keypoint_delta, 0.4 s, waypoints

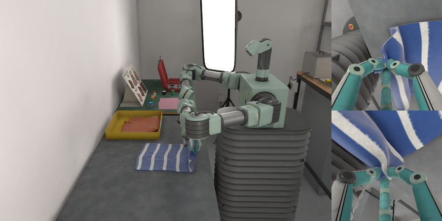R 152 740 1516, 19 98 -1, -21 5 98, 7, tips 0 -18 144, 11 2 145, -5 -2 145. L 137 729 1299, 19 98 -1, -96 18 -21, 5, tips 0 6 145, 7 -8 146, -13 -9 143. Base. Camera 1542, -1 37 93, 100 2 0

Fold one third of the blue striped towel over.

R538493495482503494478502509t500517491i473489481m527489478 L537491495474501501487504503t500479487i474519478m517512489 B500500500
